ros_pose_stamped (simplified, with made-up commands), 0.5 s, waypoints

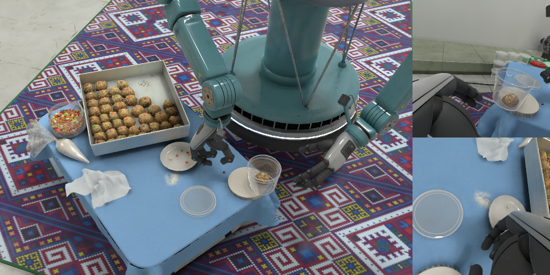R 430 -109 45, 3 50 -87, -6 -86 -50, 15, tips 17 26 106, 17 68 108, 6 43 74. L 365 92 40, 2 -77 -64, -100 -3 0, 92, tips 15 7 124, 21 -100 125, 4 -100 125. Camera 1102 39 851, -67 -18 -72, -28 96 2
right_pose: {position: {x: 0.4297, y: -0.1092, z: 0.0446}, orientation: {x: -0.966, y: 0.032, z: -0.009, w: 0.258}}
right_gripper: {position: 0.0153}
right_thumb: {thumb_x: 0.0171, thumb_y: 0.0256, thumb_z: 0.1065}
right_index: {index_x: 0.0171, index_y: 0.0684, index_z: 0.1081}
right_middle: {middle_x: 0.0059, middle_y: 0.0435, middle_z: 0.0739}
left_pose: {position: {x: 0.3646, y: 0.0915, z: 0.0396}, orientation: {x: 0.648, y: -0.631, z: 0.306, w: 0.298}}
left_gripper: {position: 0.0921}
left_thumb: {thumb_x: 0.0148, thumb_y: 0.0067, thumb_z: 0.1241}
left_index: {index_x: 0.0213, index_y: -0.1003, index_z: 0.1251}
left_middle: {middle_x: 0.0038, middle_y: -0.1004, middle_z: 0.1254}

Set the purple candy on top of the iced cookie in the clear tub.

right_pose: {position: {x: 0.4299, y: -0.1110, z: 0.0477}, orientation: {x: -0.966, y: 0.032, z: -0.009, w: 0.258}}
right_gripper: {position: 0.0030}
right_thumb: {thumb_x: 0.0176, thumb_y: 0.0312, thumb_z: 0.1047}
right_index: {index_x: 0.0190, index_y: 0.0528, index_z: 0.1052}
right_middle: {middle_x: 0.0059, middle_y: 0.0433, middle_z: 0.0727}
left_pose: {position: {x: 0.4289, y: 0.0960, z: 0.0399}, orientation: {x: 0.627, y: -0.645, z: 0.304, w: 0.313}}
left_gripper: {position: 0.0924}
left_thumb: {thumb_x: 0.0149, thumb_y: 0.0075, thumb_z: 0.1241}
left_middle: {middle_x: 0.0038, middle_y: -0.1006, middle_z: 0.1254}
